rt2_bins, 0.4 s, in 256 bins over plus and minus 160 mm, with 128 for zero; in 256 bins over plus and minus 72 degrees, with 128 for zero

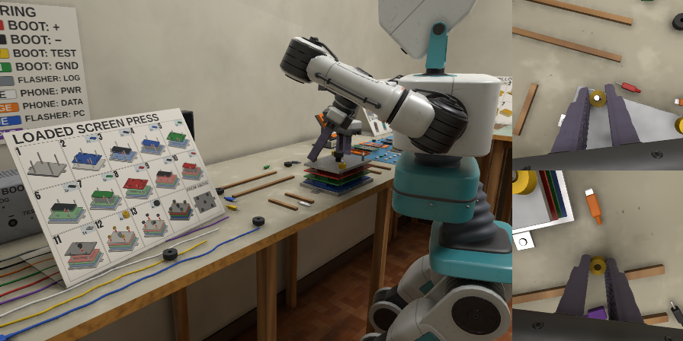R 345 -252 15, 0 0 -100, 77 -64 0, 21. L 388 -35 96, 48 4 -88, 9 -100 0, 21. Base. Camera 41 1080 390, 42 -86 -28, -90 -44 -1

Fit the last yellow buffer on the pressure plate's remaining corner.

0 128 128 128 128 128 128 223 128 128 128 128 128 127 187 128 128 128
